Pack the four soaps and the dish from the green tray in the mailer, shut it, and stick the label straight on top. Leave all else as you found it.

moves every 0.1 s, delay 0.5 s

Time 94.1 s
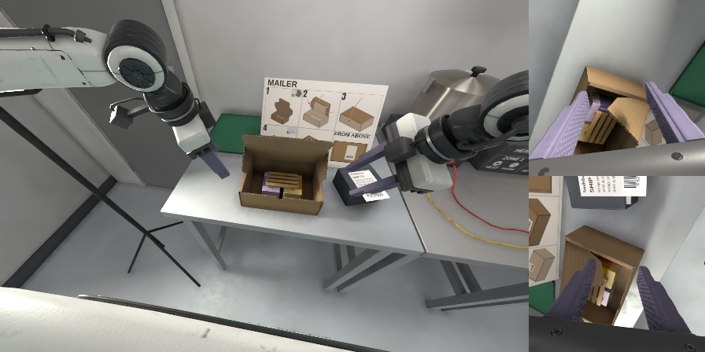C549 R552586315467588534489532406055e626516238 L469582327514596524463482591075e389516285 E509549

R495484510509487526500 L501491507496516507500e517491508
R495483510509487526500 L500493505497512505500
R495482510509487527500 L500496503499507503500
R496481510510488527500 L499499501500503502500
R497483509509490523500 L500500501
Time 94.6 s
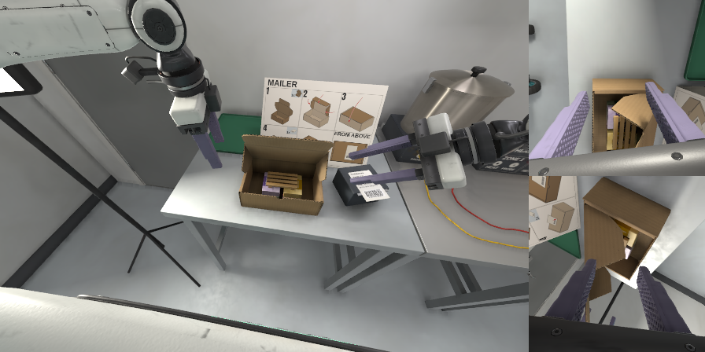C549 R551580319428561534490539408055e632529230 L469578331506599513497487599075e395514289 E509549

R498487506506492517500
R499492503504495511500
R499496501502498505500
hold
hold
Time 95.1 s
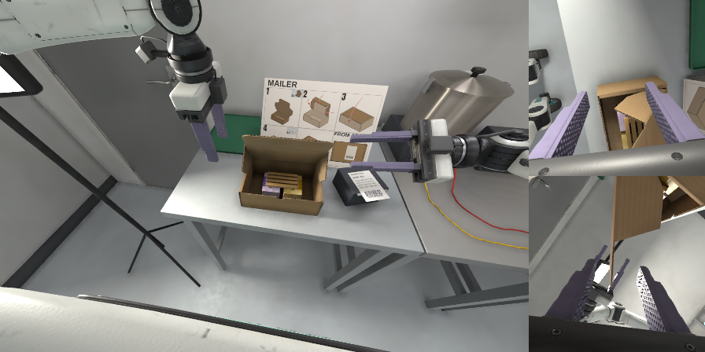C549 R549570325402510518489550414055e628545241 L469575333501600509514491599075e401511292 E509549

R500501500
hold
hold
R499501499 L500501500
hold
hold
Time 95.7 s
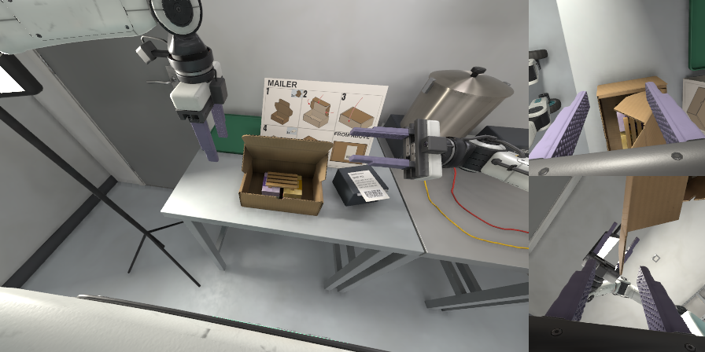C549 R549568326401500514488552415055e625548245 L469575333501600509513491599075e401511292 E509549

hold
R490502501501500500490
R480503501503500500500
R473502501
R471501502502500499500e496499508
R476501503
R484500502500500500500
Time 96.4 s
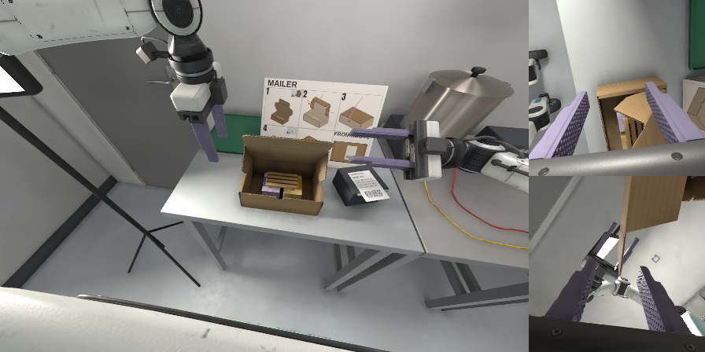C549 R548568326401500514488552415055e626548245 L469576333501600509513491599075e401512292 E509549

R493500501
hold
R500500500
hold
hold
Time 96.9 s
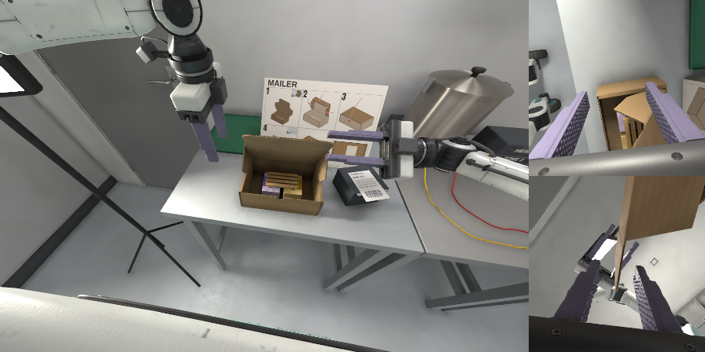C549 R534569327401500513489555417045e623549249 L469576333501600509513491599075e401511292 E509549

hold
hold
R500499500
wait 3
R500500500500500500460
R500500500500500500460
R500500500500500500460
hold
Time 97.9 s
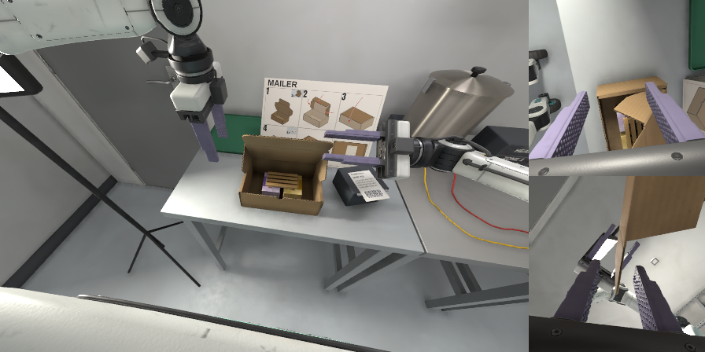C549 R533569327401500514489555417045e623549249 L469576333501600509513491599075e401512292 E509549

hold
R500500500500500500477
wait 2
R500502497504500499500
R499507491510500499500
R498511486516500498500
R498514484521499497500
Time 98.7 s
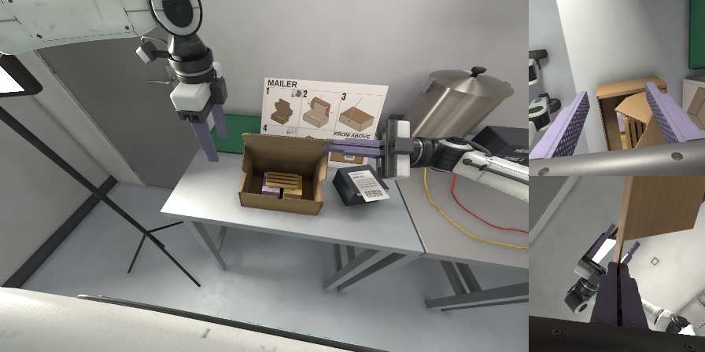C549 R533569327401500514489555417002e623549249 L469576333501600509513491599075e401512292 E509549

R498515485523499496500
R499516486524499497500
R499515489525499497500
R499514491525500496500 L500500500
R499513492525500496500
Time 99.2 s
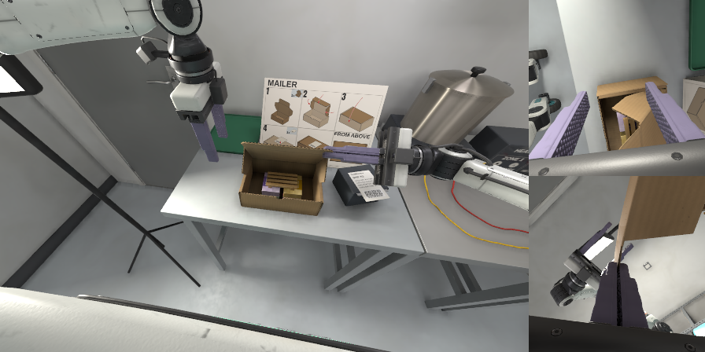C549 R533573322401500514490572432002e625552245 L469576333501600509513491599075e401512292 E509549

R499513494525500497500e500506496
R499512496525500497500
R500512497525500496500
R500512498525500496500
R500511500525500497500
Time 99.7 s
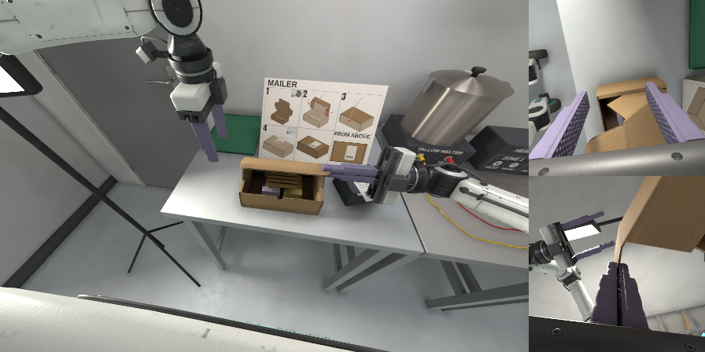C549 R532580316401500513496594466002e625557241 L469576333501600509513491599075e401512292 E509549

R500510501525500497500 L507500499
R500510502525500496500 L520500498
R500509503525500496500 L534499497
R500509504524500497500 L544498496
R500508505524500497500 L549498495e541492512
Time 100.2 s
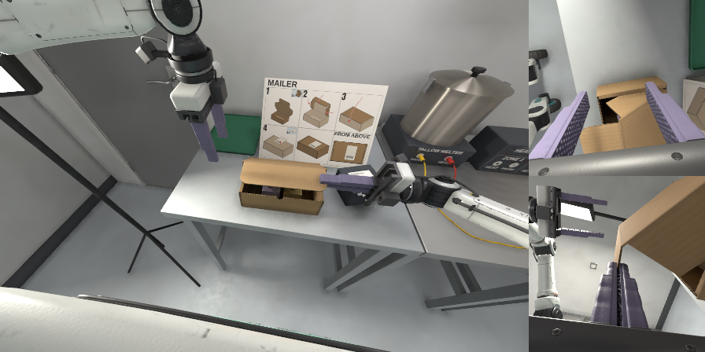C549 R532587314401500513502599517002e625562239 L469575333501600509513491599075e401511292 E509549

R501507506524501497500 L550499494e543492509
R501506505522501497500 L546503495e539497507
R500504504517501498500 L538510496e533503507
R500502503510501499500 L529520497e525508506
L521530498e517513506
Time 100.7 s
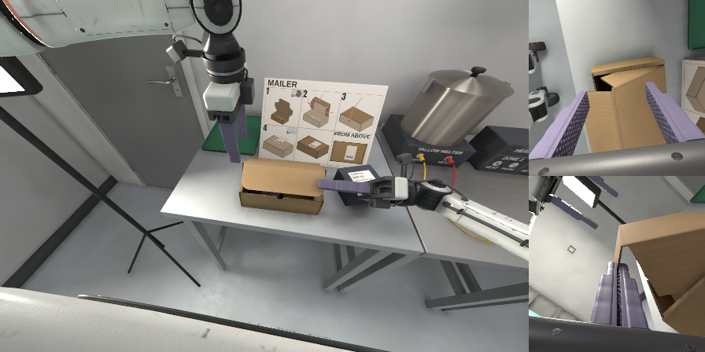C549 R532591316401500513507580560002e622568240 L488575331501600509513491599075e417509298 E509549

L513533498e511515506
R500500501 L507529499e503512504
L502522500
L500515500
L500509500
